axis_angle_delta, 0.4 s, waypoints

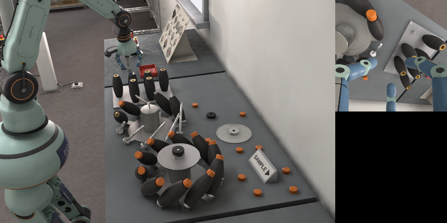R 379 314 249, 5 21 -98, 1 98 22, 57, tips 0 -36 146, 32 18 146, -31 18 146. Base. Camera 466 -1203 895, 3 86 -51, 99 -8 -7

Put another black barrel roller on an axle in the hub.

position: -0.2 8.6 -5.2; rotation: -0.32 -0.02 0.95 24.7; gripper: 5.7; thumb: 0.0 0.0 0.0; index: 0.0 0.0 0.0; middle: 0.0 0.0 0.0
